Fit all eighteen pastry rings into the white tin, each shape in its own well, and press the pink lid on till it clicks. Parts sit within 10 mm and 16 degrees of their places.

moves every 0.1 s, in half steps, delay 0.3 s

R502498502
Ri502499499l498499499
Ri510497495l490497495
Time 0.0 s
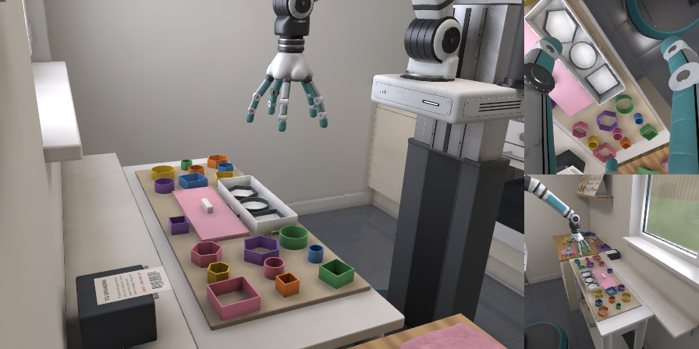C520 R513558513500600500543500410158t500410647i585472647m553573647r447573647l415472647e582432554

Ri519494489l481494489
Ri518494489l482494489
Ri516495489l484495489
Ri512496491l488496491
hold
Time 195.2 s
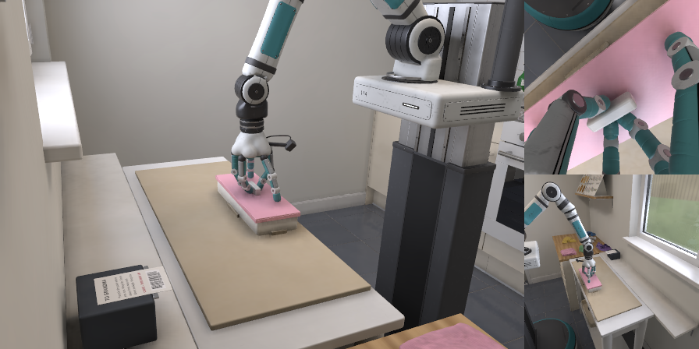C520 R493606522502600500408502461013t500483647i589471645m508510646r491510646l411471645e535453538

hold
R502504502
R502496502
R502488502
R502480502
hold
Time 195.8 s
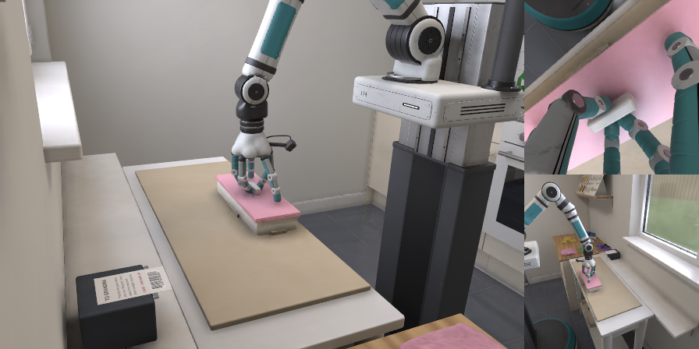C520 R493606522503600500408503461012t500484646i589471645m507511646r493511646l411471645e535453538

R502492502
hold
hold
R502502502498498502500t500511494m496491495r504492495
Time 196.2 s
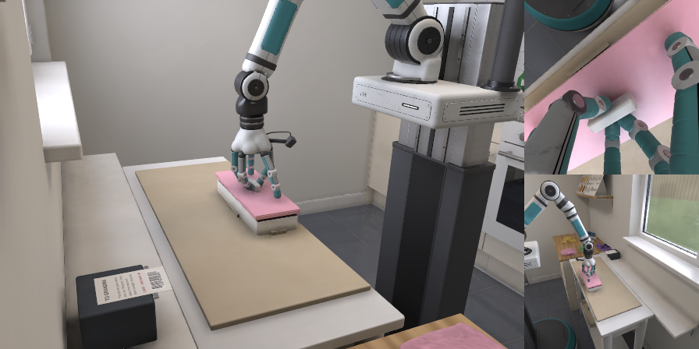C520 R493604522503600500408503461012t500484646i589471645m507511646r493512646l411471645e537451538

R502506502
R502506502
R502504502
hold
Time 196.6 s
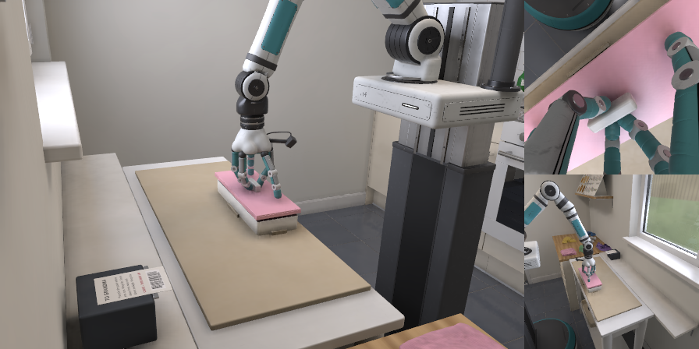C520 R493604522502600500408502460012t500484646i589471645m507511646r493512646l411471645e537451539

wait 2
R502498500
R502500500498500500500
Rr503491496
R500500502
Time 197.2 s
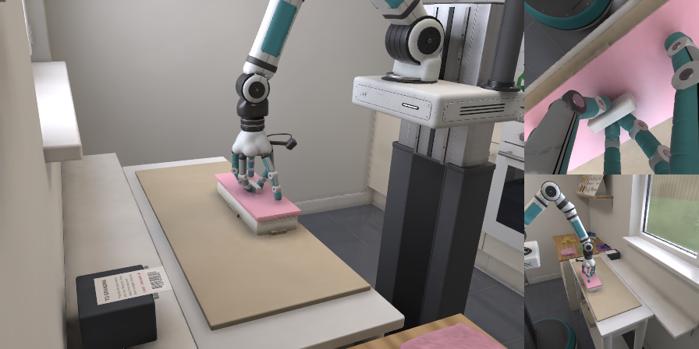C520 R493605523502600500408502460012t500484647i589471645m507511646r493512646l411471645e536452538

R500502502
R502504502
R502504502
R502506502
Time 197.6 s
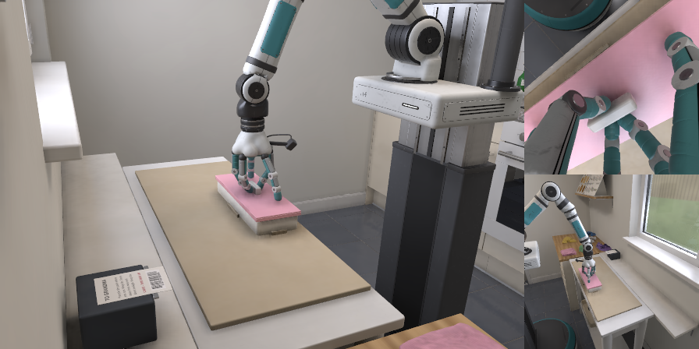C520 R493606522502600499408502460012t500484647i589471645m507511646r493511646l411471645e536452539

R500506500
R502506500
hold
hold
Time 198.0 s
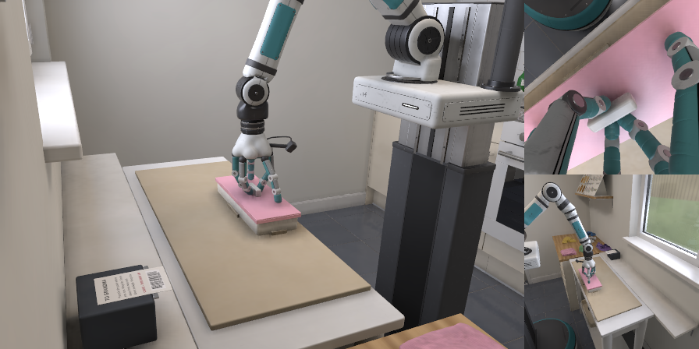C520 R493607522502600499408502460012t500484647i589471645m507511646r493511646l411471645e535453538

R502506502
R502510502
R502514502
R502518502
R502522502t500512494m495493495r505493495
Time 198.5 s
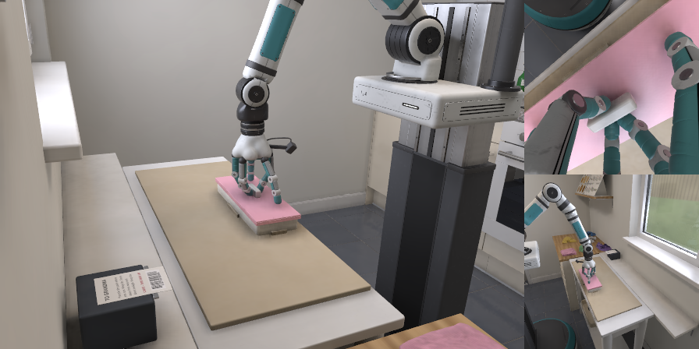C520 R493608522502600499408501460012t500484647i589471645m507511646r493511646l411471645e534454538

R502524500
hold
hold
R502514500
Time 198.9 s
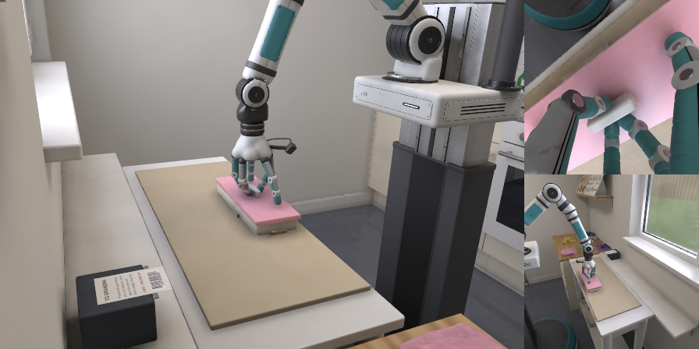C520 R493608522502600499408502460012t500484646i589471645m507511646r493511646l411471645e534454538

R502506500
R502498500
R502494500
R502492500
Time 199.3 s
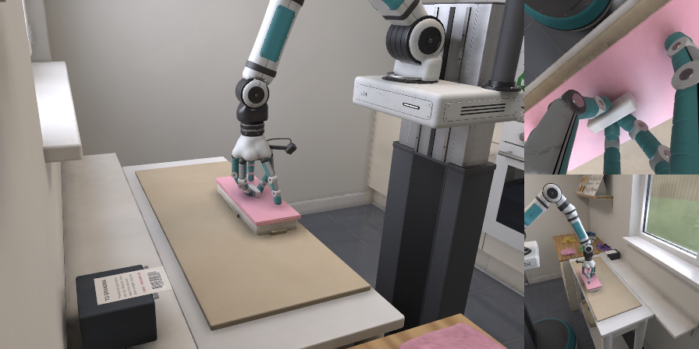C520 R493608522503600499408502460012t500484646i589471645m507511646r493511645l411471645e534454538

R502490500
hold
hold
R500494502
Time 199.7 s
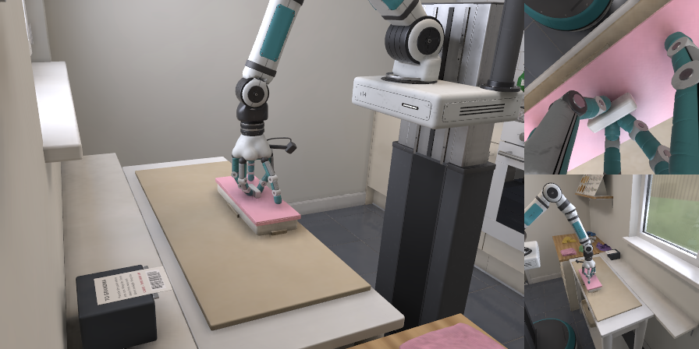C520 R493608522503600499408502460013t500484647i589471645m507512646r493512646l411471645e534454538

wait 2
Rm497491496r503491496
R502496502t500507496m498495497r502495497
R502498502t500501499m500499499r500499499
R502500502t500499500m500501500r500501500
Rm500501500
R502490502t500499500m501501500r499501500
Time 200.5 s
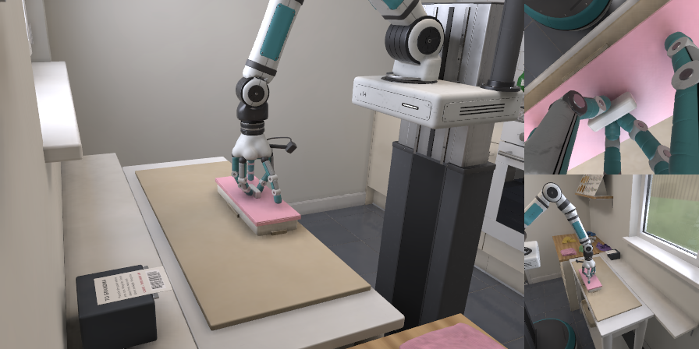C520 R493608522502600499408502460014t500484647i589471645m507512646r493512646l411471645e534453538

R502466502
R502440502t500496499m502503499r497503499
R502416502t500495499i511497494m504505500r496505500l489497494
R502404502i513496492m505505501r496504501l487496492
R502404502t500498500i513496492m504503501r497503501l487496492
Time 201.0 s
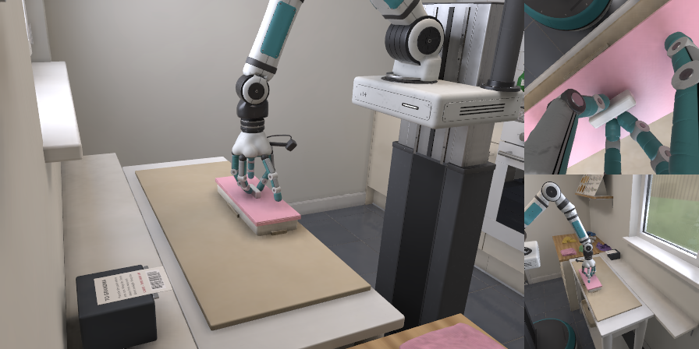C520 R493605522502600499408502460017t500482647i589471645m508514646r492514646l411471645e536451539

R502416502i511496492r498501501l488496492
R500438502i509497494l491497494
R500460502i507498495l492498494
R500480500i505498496l495499496
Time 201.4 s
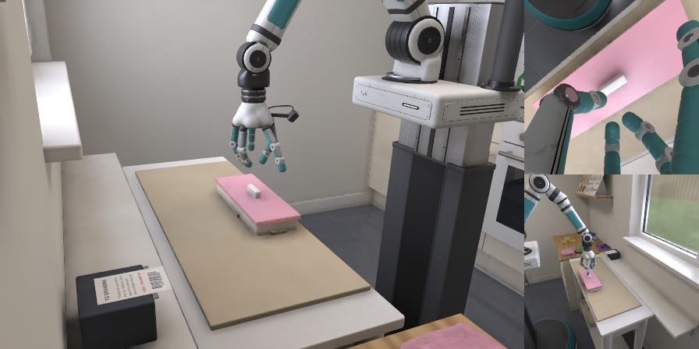C520 R493585522502600499408501460028t500477646i601467638m512518646r488518646l400467638e549440543

Ri503499497l497499497
hold
hold
Rl498499498
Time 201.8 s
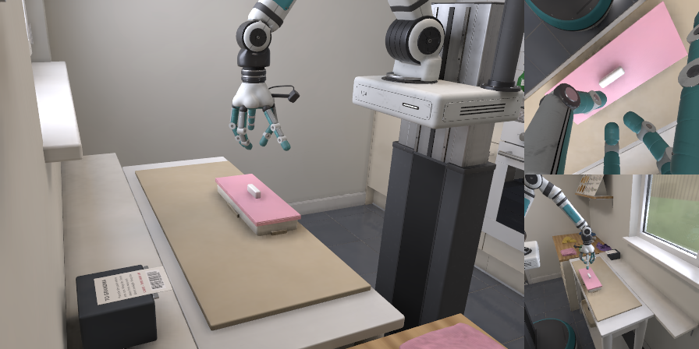C520 R493576522502600499408502460029t500477646i610464631m513518647r487518647l389464631e555436545

Ri503499497l497499497
hold
Rl499500499
Rl499500499
hold
Rl498499498
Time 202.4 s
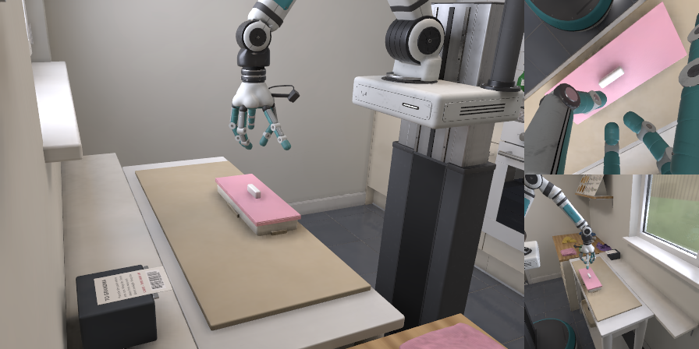C520 R493576522502600499408502460029t500477646i612464630m513518647r487518647l388464630e555436545

Ri501500499
hold
hold
hold
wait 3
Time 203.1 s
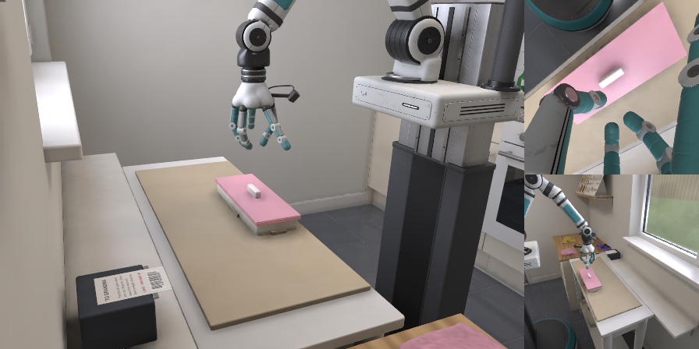C520 R493576522502600499408502460029t500477646i611464631m513518647r487518647l387463629e555436545

hold
hold
hold
hold
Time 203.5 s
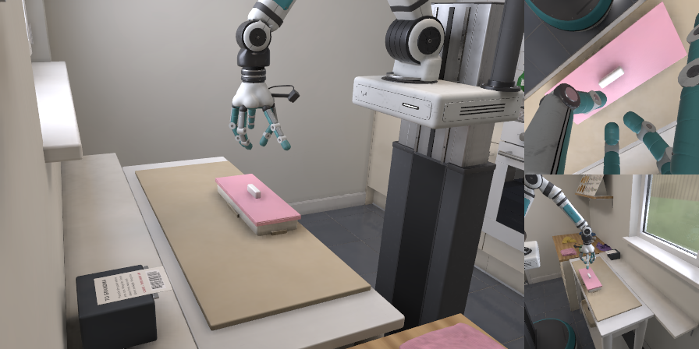C520 R493576522502600499408502460029t500477646i611464631m513518647r487518647l387463629e555436545

done
